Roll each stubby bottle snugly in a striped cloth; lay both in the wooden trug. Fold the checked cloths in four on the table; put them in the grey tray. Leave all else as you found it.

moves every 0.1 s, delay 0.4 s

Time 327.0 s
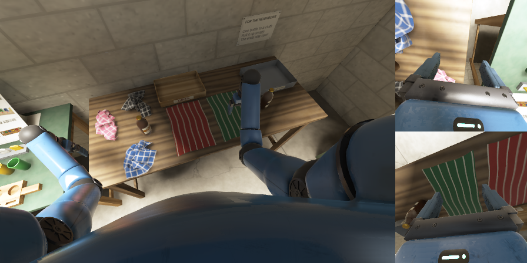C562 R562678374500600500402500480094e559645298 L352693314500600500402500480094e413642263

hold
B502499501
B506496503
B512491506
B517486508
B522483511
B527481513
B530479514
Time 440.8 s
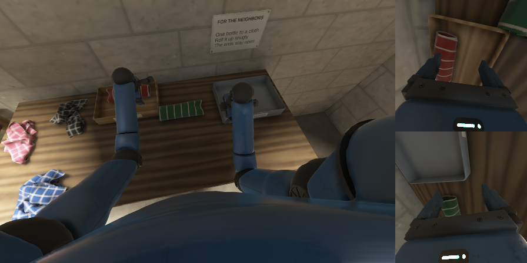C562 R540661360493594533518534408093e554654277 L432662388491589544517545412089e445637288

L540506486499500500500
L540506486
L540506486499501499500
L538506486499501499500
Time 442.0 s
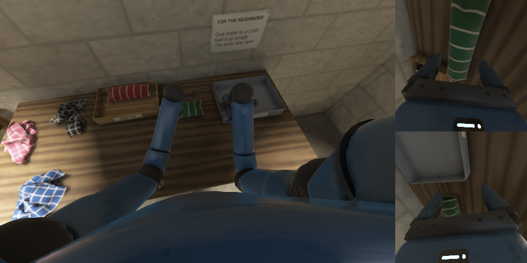C562 R540661360493594533518534408093e553654277 L480668371491591541517542411089e464644276

hold
hold
L499500500
hold
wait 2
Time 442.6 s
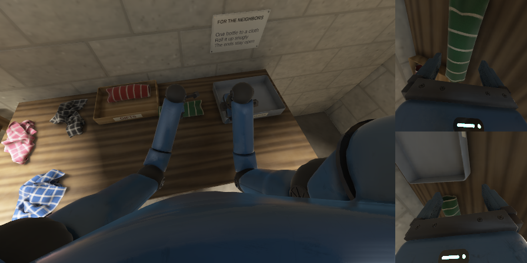C562 R540661360493594533518534408093e554654277 L481668371492591541517541411089e464644276

L500502501
L499505502499500500500
L499509504
L499512506
L498515507
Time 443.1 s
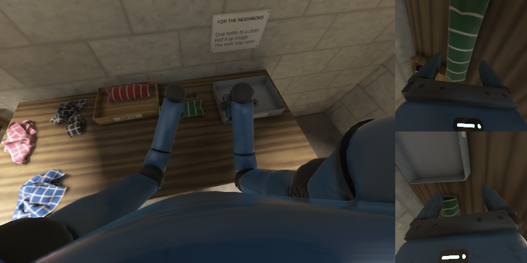C562 R540661360493594533518534408093e554654277 L481668371492591541517541411089e464644276

L498518508
L498519509499500499500
L498518509
L498516508
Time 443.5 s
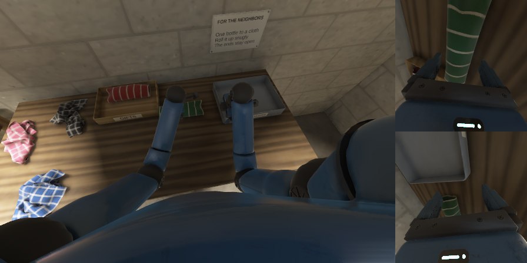C562 R540661360493594533518534408093e554654277 L480673373492591540517541410089e464644277

L498514506
L499509504
L500505502
L500502501
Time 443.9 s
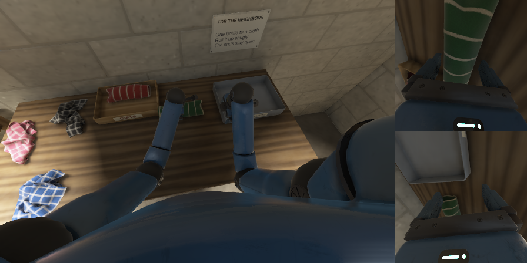C562 R540661360493594533518534408093e554654277 L479681377492592539518539410089e464643278

hold
hold
L500500500500500500492
hold
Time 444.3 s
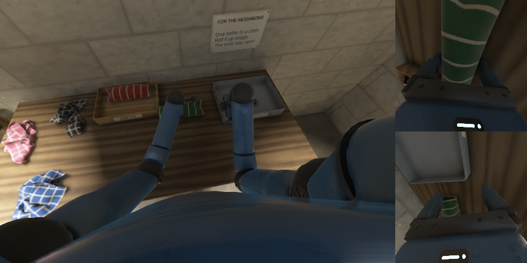C562 R540661360493594533518534408093e554654277 L479685379492592539518540410089e464643279

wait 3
L500500500500500500492
hold
L500499499500500500492
hold
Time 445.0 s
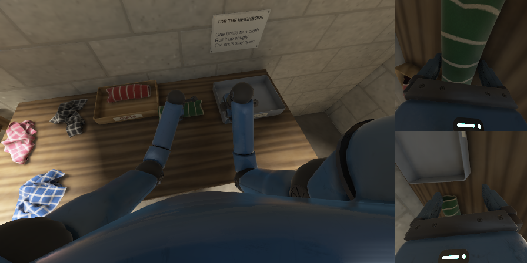C562 R540661360493594533518534408093e554654277 L479685379492592539518540410081e463643279

L500500500500500500492
hold
hold
hold
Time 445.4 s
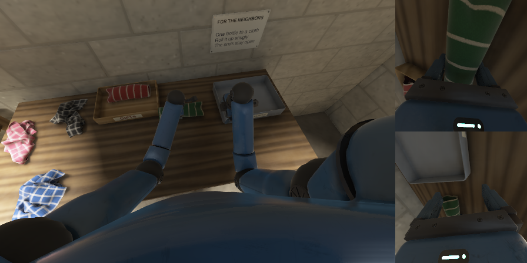C562 R540661360493594533518534408093e554654277 L479685379492592539518540410068e463643279

hold
L500497499
L500494499
L501488500
L502482500
L501477500
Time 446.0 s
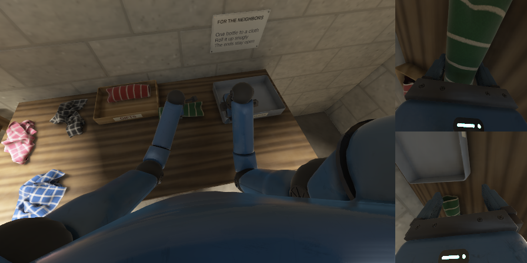C562 R540661360493594533518534408093e554654277 L479685379492592539518540410068e463643279

L499473500
L496470502502500501500
L494470504
L492469505502500501500
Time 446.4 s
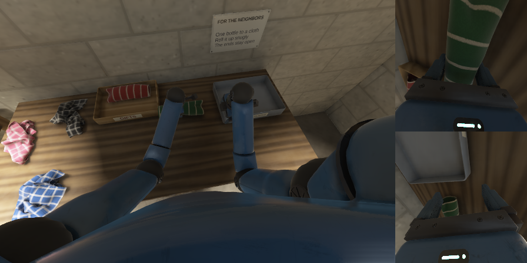C562 R540661360493594533518534408093e554654277 L479680378492592539518539410068e464642280

L490468506503500500500
L487471507503500500500
L483474507503500501500
L476481507
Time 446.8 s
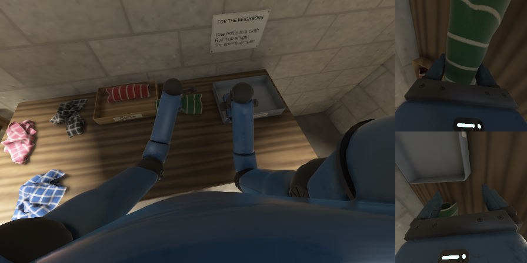C562 R540661360493594533518534408093e554654277 L477668380492591541517541411068e464641282

L470488507
L465493508501500500500
L461497508
L460498508
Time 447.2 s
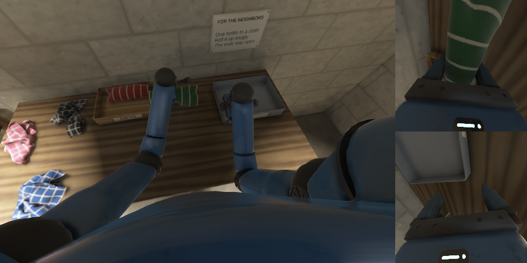C562 R540661360493594533518534408093e554654277 L470657383491589544517545412068e462638286

L460498508
L460498507
L461497507
L461497508
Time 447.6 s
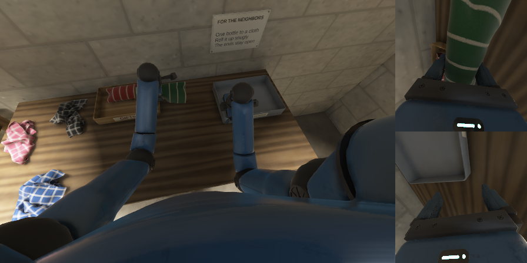C562 R540661360493594533518534408093e554653277 L454655387491589545517545413068e456637288

L460497508
L460497507
L462498507
L465500506
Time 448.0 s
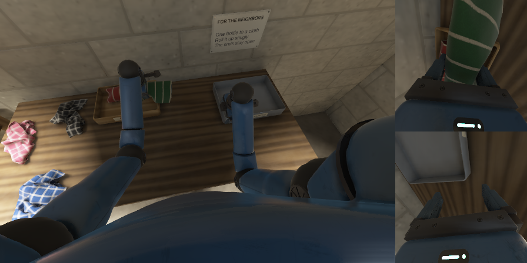C562 R540661360493594533518534408093e554654277 L436655391491589545517545412068e448635291

L468502505
L472504503500500500500
L476505501
L481506500
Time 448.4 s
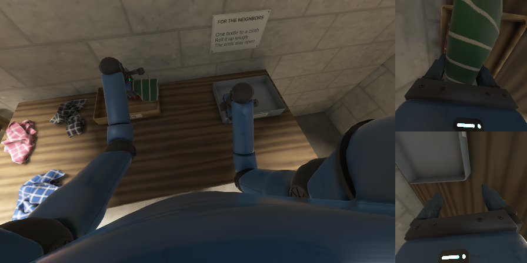C562 R540661360493594533518534408093e554654276 L419655394491589545517545412068e440631294

L485505500499500500500
L490503500
L494501500
hold
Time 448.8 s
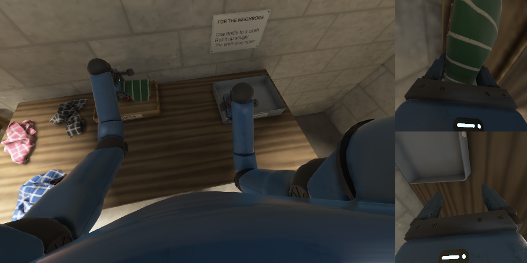C562 R540661360493594533518534408093e554653276 L407658396491589544517545412068e434628296

hold
hold
L500497499
hold
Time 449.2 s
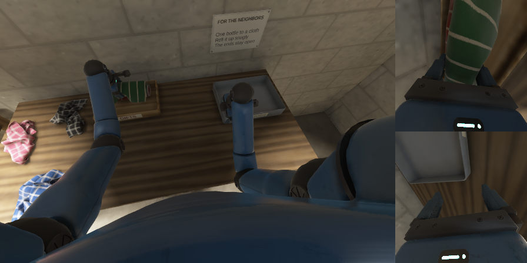C562 R540661360493594533518534408093e554653276 L402661396492590543517544412068e431626297

L500497498
hold
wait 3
L500498501
L500499502
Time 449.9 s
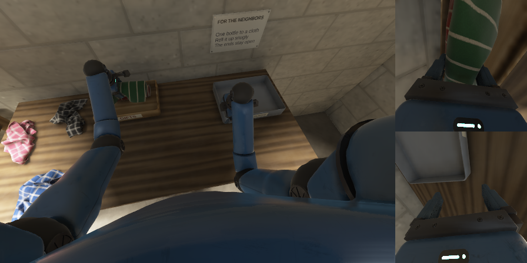C562 R540661360493594533518534408093e554654277 L402661396492590543517544412068e431627296

L500501503501500500500
L500503505
L499503505502500501500
L499503504
L500504500
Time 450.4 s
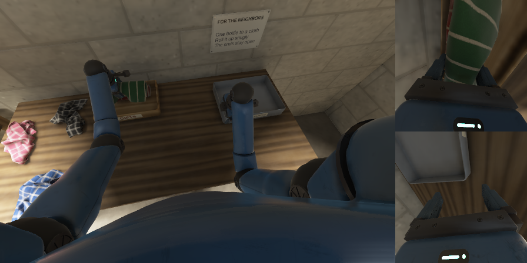C562 R540661360493594533518534408093e554654277 L402661397492590543517544412068e431626297

L501504497
L502505495500500500500
L502505494499500500500
L502506492498500499500
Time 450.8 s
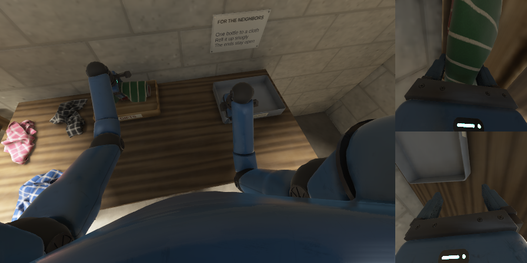C562 R540661360493594533518534408093e554653276 L402664399491589545517546413068e431625297

L502508491498500499500
L501509490497500500500
L502509489497500500500
L502508489497500499500
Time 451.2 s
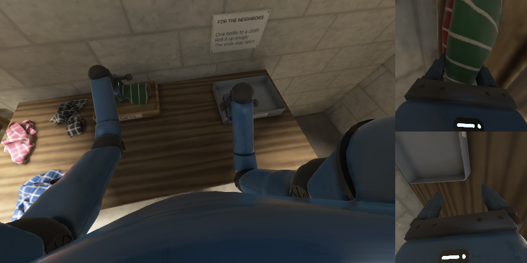C562 R540661360493594533518534408093e554654277 L402667397491590543517544412068e431627296

L502508489496500499500
L502509489495500499500
L503510489494500499500
L502509490494500499500
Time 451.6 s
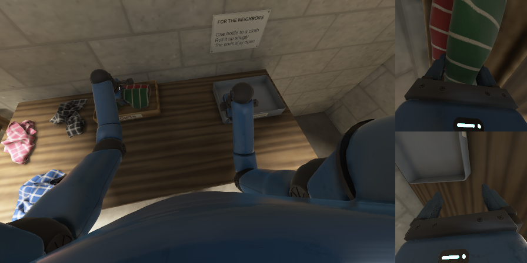C562 R540661360493594533518534408093e554653277 L403672393492592539517540410068e432629294

L502507490495500499500
L502507490495500499500
L502506491495500499500
L502504493495500499500
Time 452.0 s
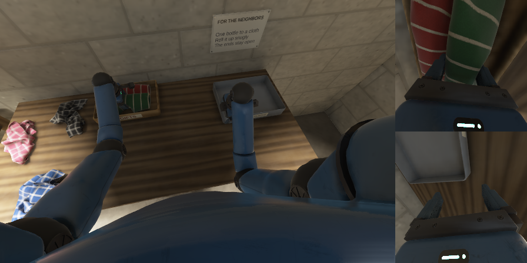C562 R540661360493594533518534408093e554654277 L404677388494595532518532407068e432630294

L501504495496500500500
L501501498498500500500
L501500498
hold
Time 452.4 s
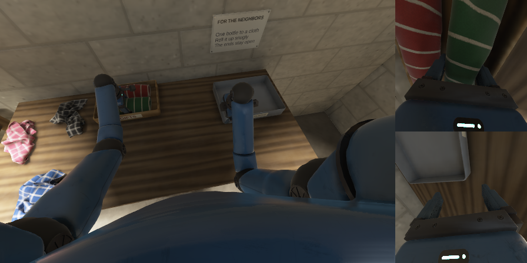C562 R540661360493594533518534408093e554654277 L404681385495597524518524405068e432629294

L500500499
hold
hold
hold
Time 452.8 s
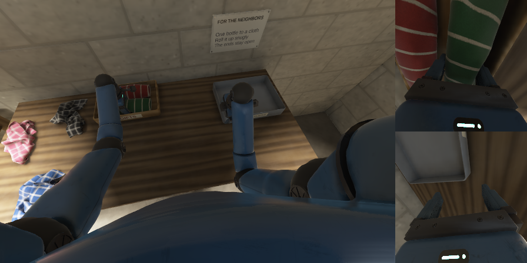C562 R540661360493594533518534408093e554654277 L405682384496598521518522404068e431628295

hold
L500499499
hold
L500500500499500500510
L500499500499500500503
L500499500500500500509
L500499501
hold
L500499500
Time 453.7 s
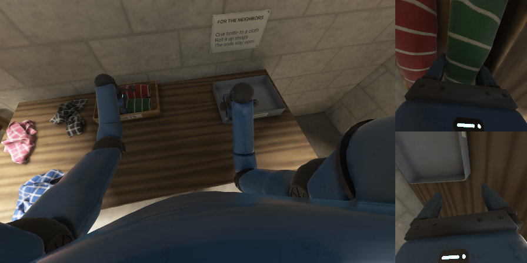C562 R540661360493594533518534408093e554654277 L405682384496598520518521404068e431628296

L500498500500500500504
L500496500
L500493499
L500489497
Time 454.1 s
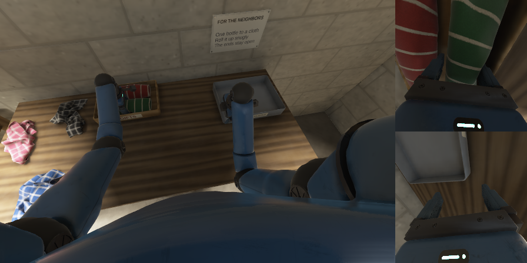C562 R540661360493594533518534408093e554654277 L405682384496598521518521404077e431627296

L501485496
L501482496
L498481495500501500503
L494481492501502501500
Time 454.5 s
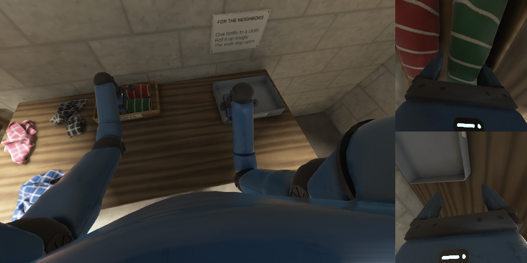C562 R540661360493594533518534408093e554654277 L405680384496598521518521404081e431627296

L487481488502504502500
L480482483502506502500
L475482480502508503500
L471482478503510504500
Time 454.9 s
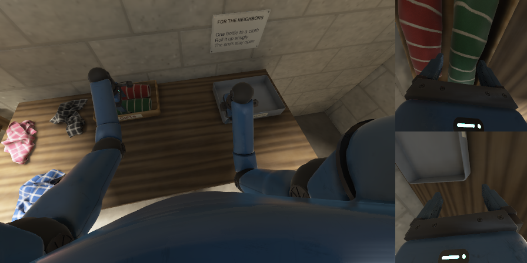C562 R540661360493594533518534408093e553654277 L404672382496598521517522404081e431628295

L470483477503511504500
L470483477503510503500
L472484478503509503500
L475486481503509503500
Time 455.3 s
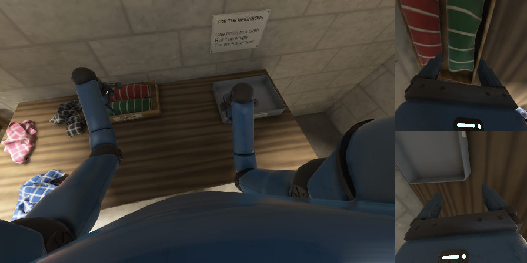C562 R540661360493594533518534408093e554654277 L395664374494597525506526404084e428632290

L481489485502507503500
L487492490501504502500
L493496495501502501500
hold
